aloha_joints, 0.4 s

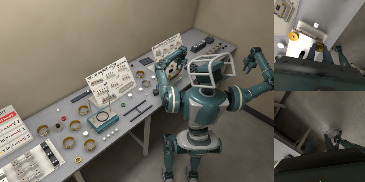R joints 103 71 -87 77 91 -106 85, 455 -504 1022, 0 0 -100, -98 -20 0, 33. L joints 95 9 -87 58 -87 95 -165, 570 44 965, 0 -1 -100, -56 -83 1, 23. Torso joints 343. Base. Camera -837 471 2094, 71 -2 -71, -2 -100 0
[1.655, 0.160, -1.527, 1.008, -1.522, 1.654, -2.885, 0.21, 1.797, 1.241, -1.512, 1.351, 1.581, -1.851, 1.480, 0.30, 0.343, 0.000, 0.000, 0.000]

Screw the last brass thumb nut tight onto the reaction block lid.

[1.655, 0.162, -1.527, 1.009, -1.522, 1.654, -2.877, 0.35, 1.797, 1.241, -1.512, 1.351, 1.581, -1.851, 1.480, 0.30, 0.343, 0.000, 0.000, 0.000]
